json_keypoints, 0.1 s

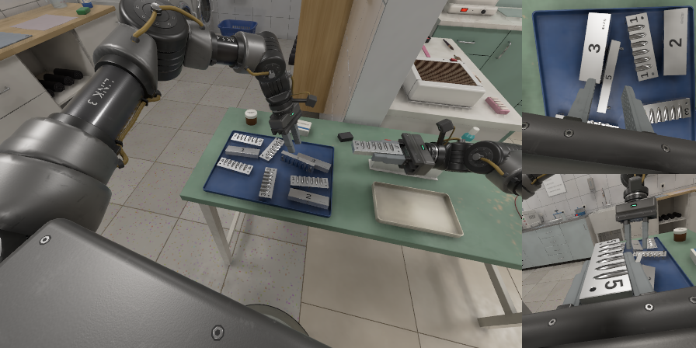R 615 -101 162, -26 97 0, 97 26 0, 40. L 627 120 94, -6 -40 -91, -99 15 0, 36. Camera 121 29 565, 58 24 -78, 38 -93 0
{"right": {"points": [645.9, -217.0, 162.3, 585.9, -108.8, 162.0, 643.6, -93.3, 162.0]}, "left": {"points": [634.8, 168.4, 204.0, 599.7, 124.3, 94.4, 655.0, 116.0, 94.4]}}

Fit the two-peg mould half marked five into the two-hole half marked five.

{"right": {"points": [645.9, -217.0, 162.6, 590.7, -107.5, 162.4, 638.7, -94.6, 162.4]}, "left": {"points": [634.7, 168.1, 199.7, 599.7, 124.0, 90.0, 655.1, 115.8, 90.0]}}
